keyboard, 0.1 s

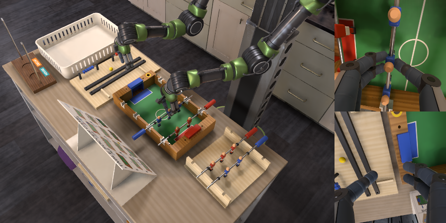R -202 1000 1099, 2 100 -2, 58 -3 -81, 43, tips 0 -30 145, 12 30 146, -12 29 147. L 22 1111 882, 3 99 -14, -68 12 72, 8, tips 0 13 145, 12 -13 146, -12 -13 146. Base. Camera 2056, 1 78 62, 100 -1 0

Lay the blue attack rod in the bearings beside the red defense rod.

L> f2 x8
